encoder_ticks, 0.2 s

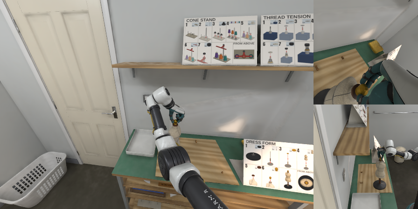R joints 65 -11 55 -46 -112 69, 614 -229 398, 0 0 -100, 17 -99 0, 21, tips 16 28 125, 24 64 125, 6 64 125, -10 40 59, -22 39 53. Torso joints 456. Base. Camera 86 -17 789, 88 -15 -44, -17 -99 0
2783,1920,2673,1523,774,2834,21,16,28,125,24,64,125,6,64,125,-10,40,59,-22,39,53,456,0,0,2048

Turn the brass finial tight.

2720,1927,2828,1582,836,2593,24,16,27,124,24,66,125,6,66,125,-10,40,59,-22,39,54,456,0,0,2048
